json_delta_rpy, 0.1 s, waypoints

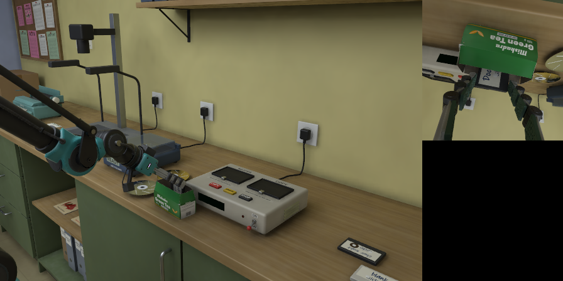R 584 361 101, 60 51 -62, -65 76 0, 63. Camera 674 -673 555, 2 95 -30, 100 -2 0

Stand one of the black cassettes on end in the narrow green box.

{"arm": {"position": {"x": 0.5, "y": -0.2, "z": -1.9}, "rotation": {"roll": -0.2, "pitch": 0.0, "yaw": -0.8}, "grip": 0.72}}
